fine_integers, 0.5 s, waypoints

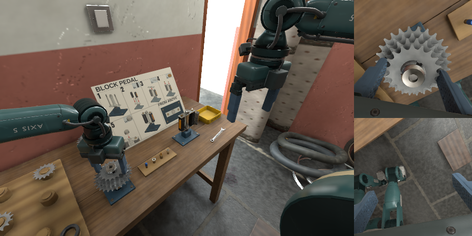R 335 -344 304, 0 0 -100, 0 -100 0, 110. L 478 24 105, 1 0 -100, -46 -89 -1, 73. Base. Camera 110 -37 509, 75 -34 -56, -41 -91 0
33494,-34449,30397,31415,-11,1,11000,47792,2428,10504,-30492,7414,-152,7335,0,0,0

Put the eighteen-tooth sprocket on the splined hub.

33495,-34443,30400,31415,-9,-1,11000,47788,2429,9984,-30490,7403,-170,6364,-7,11,1
